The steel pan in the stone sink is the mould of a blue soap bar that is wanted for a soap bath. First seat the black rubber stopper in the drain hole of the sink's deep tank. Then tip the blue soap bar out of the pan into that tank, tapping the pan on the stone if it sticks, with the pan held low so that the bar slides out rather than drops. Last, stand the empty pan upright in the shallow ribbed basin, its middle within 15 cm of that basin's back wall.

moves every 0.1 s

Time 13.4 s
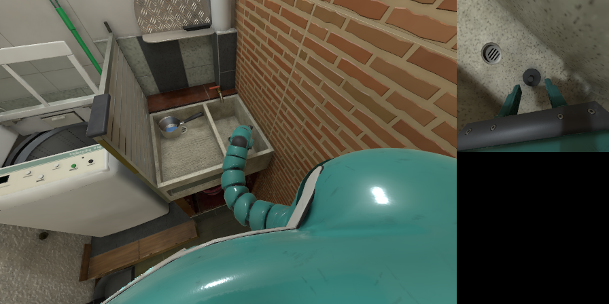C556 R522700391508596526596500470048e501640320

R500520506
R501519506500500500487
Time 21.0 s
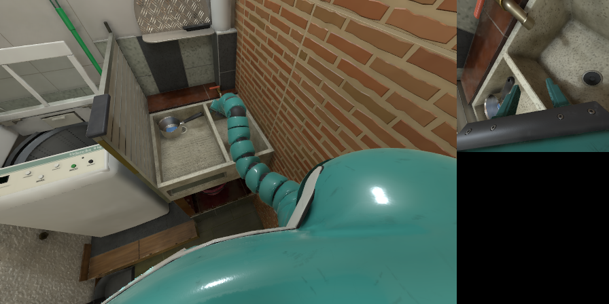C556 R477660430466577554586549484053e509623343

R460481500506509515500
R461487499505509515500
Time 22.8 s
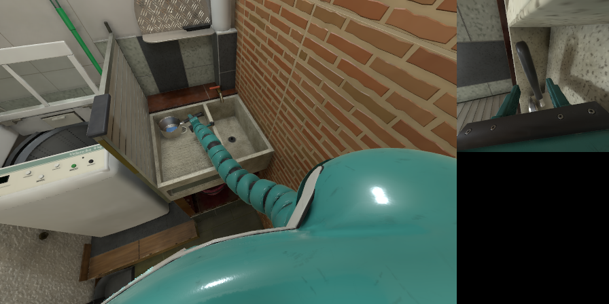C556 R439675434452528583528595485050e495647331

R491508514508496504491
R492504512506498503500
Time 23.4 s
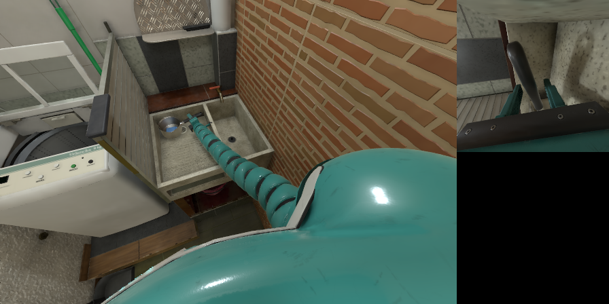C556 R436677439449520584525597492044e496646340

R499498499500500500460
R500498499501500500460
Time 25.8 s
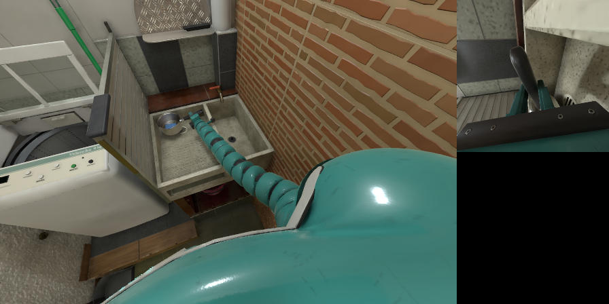C556 R440669437449520584526596493022e500643336

R500503499500500501522
R499507498
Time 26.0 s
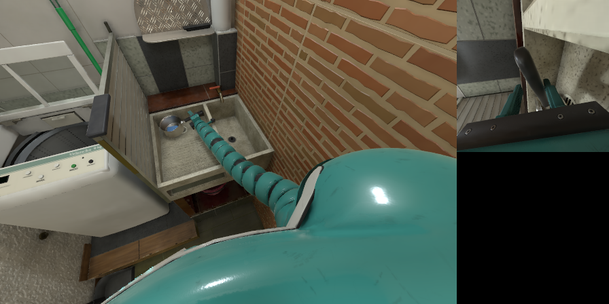C556 R440670437449520584526596493043e500643336

R499509499
R499511499
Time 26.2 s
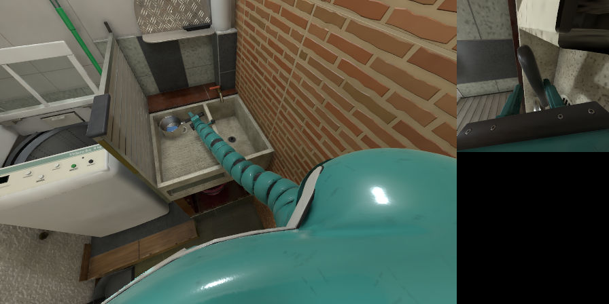C556 R440672437449520584526596493043e500644337

R499510499
R500508499
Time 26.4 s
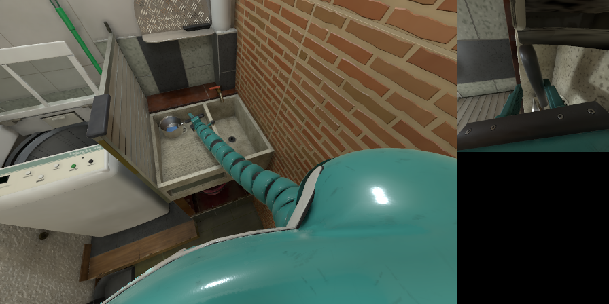C556 R439674437449520584526596493043e500645337

R500499499
hold
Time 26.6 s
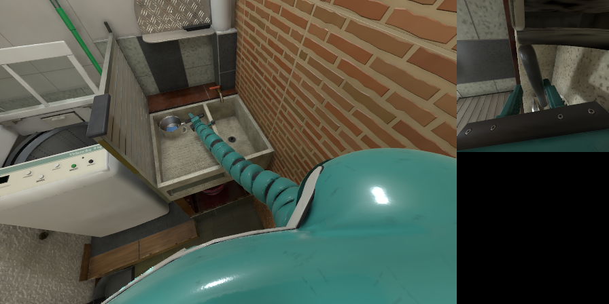C556 R439674437449520584525596493043e500645337

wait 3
R499499499500500500512
R499499499500500499500
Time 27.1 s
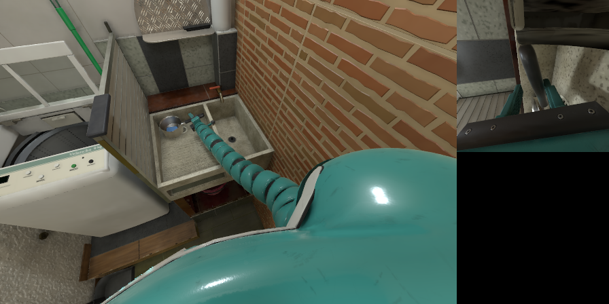C556 R439674438449520584525596493043e500645338

R498500500
R497501500500501498500
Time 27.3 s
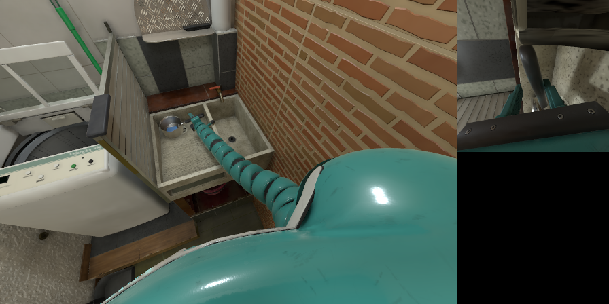C556 R439674438449520584526596493043e499645338

R497501501500501497500
R497501500
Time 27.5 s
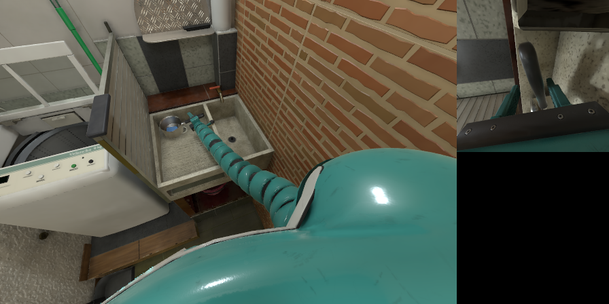C556 R438674438450521584528596492055e498646337

R498501500500501498500
hold
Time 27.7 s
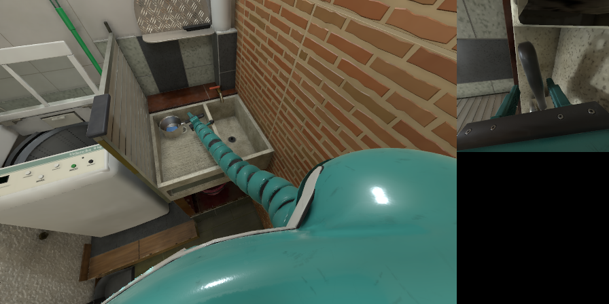C556 R438675439451522584529595492055e497647337

hold
hold
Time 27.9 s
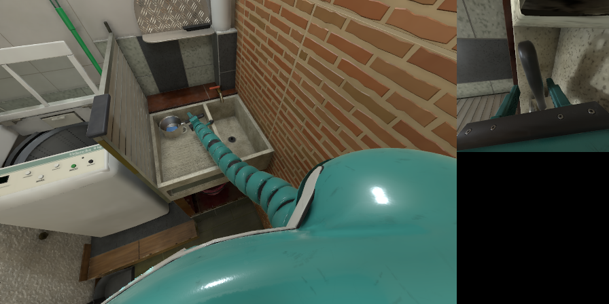C556 R438675439451522584529595492055e496647337

R500499499500500500460
R500499499500500500460
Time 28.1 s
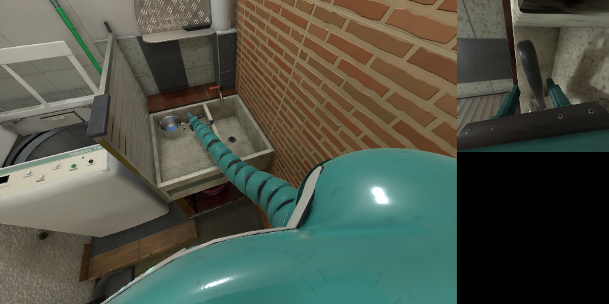C556 R438675439451522584529595492055e496647337

R500499499501500500460
R500499498501500500460
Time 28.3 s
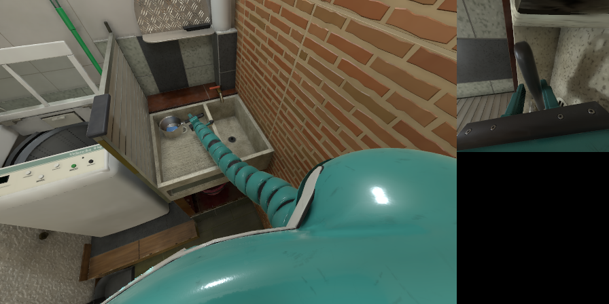C556 R438675439451522585529595493022e496647337

R499498498500500500468
hold
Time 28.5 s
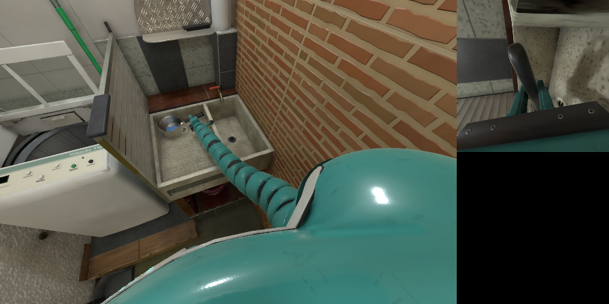C556 R438675438451522585530595492020e496648337

hold
R501495497500500501500
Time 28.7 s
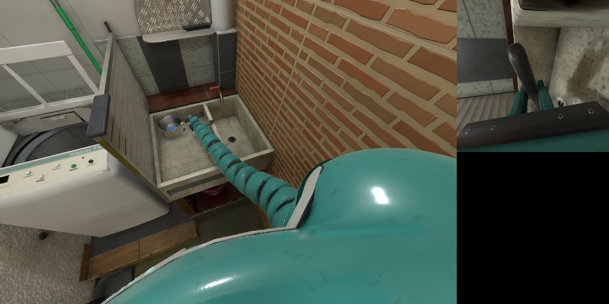C556 R438675438451522585530595492020e496647336

R502491495500500502500
R503485494500500503500
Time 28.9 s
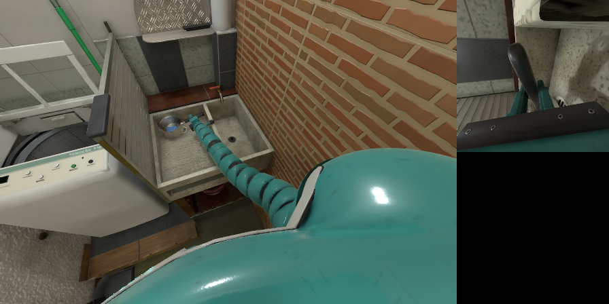C556 R438673437451522584530595492020e497647335

R503481493499500504500
R503482493499500504500
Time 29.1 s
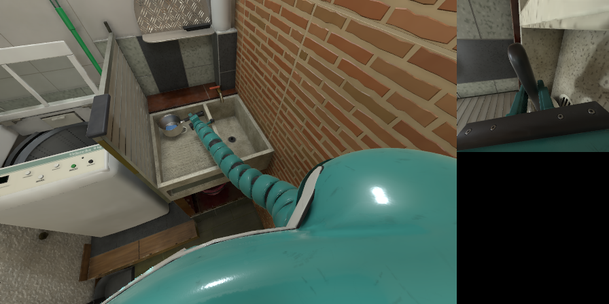C556 R439670436451522584528595491020e498645334

R502486494500500504500
R501493496
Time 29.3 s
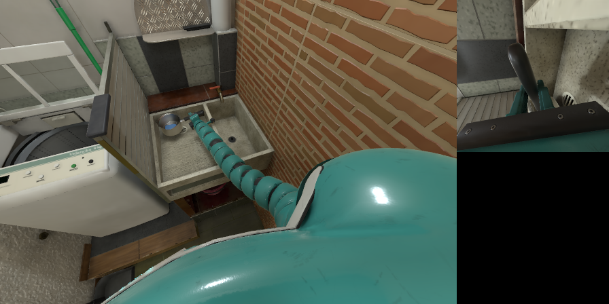C556 R440668435451521584527596491020e498644333

hold
R499497499
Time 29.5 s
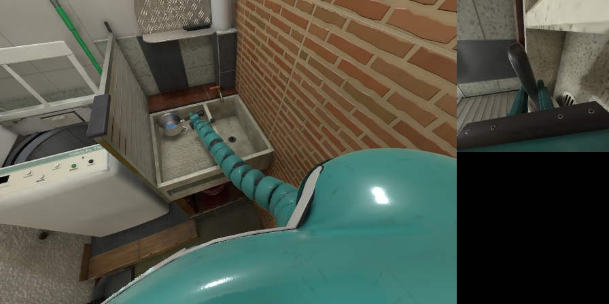C556 R440668435451521584527596491020e499644333

hold
R499497499500500503500
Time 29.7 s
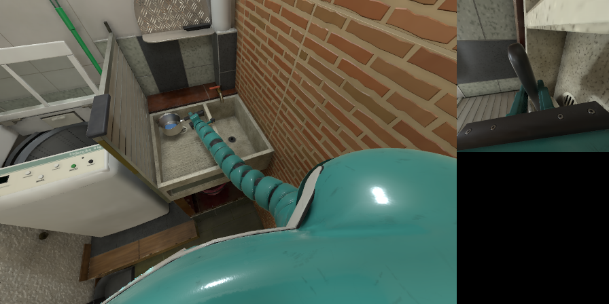C556 R440668435451521584527596492020e499644333

hold
R500498498
